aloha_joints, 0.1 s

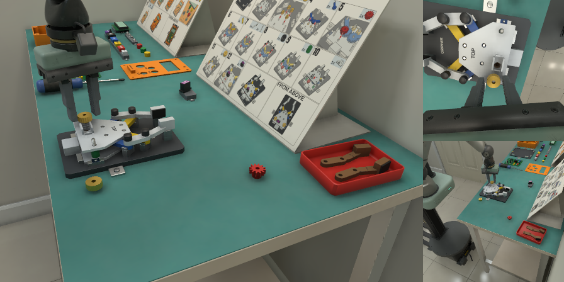R joints -46 28 -22 110 15 45 92, 463 226 61, 0 0 -100, -97 -23 0, 31. Torso joints 489. Camera 410 -401 363, 38 77 -52, 90 -43 3
[-0.805, 0.481, -0.391, 1.914, 0.253, 0.792, 1.611, 0.28, 0.489]

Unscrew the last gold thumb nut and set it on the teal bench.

[-0.893, 0.500, -0.502, 1.914, 0.327, 0.804, 2.020, 0.28, 0.489]
